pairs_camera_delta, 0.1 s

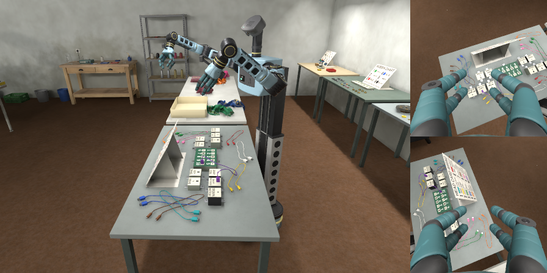R -282 -502 1770, -19 97 -11, -92 -14 35, 40, tips 19 -28 131, 19 28 131, -19 28 131, -19 -28 131. L -9 -223 1163, -49 67 55, 39 -40 83, 40, tips 19 28 131, 19 -28 131, -19 -28 131, -19 28 131. Base. Camera 888, -2 -90 -43

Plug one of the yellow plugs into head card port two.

R: position x=+0 y=-1 z=+3 rotation rx=-0.1 ry=+0.0 rz=+0.0 grip=+1 thumb thumb_x=+0 thumb_y=-1 thumb_z=+0 index index_x=+0 index_y=+0 index_z=+1 middle middle_x=+0 middle_y=+0 middle_z=+1 ring ring_x=+0 ring_y=+0 ring_z=+1 | L: position x=+0 y=-2 z=+3 rotation rx=-0.1 ry=+0.0 rz=+0.0 index index_x=+0 index_y=+0 index_z=+0 middle middle_x=+0 middle_y=+0 middle_z=+0 ring ring_x=+0 ring_y=+0 ring_z=+0 | base forward=+7 left=+15 turn_left=+0.0
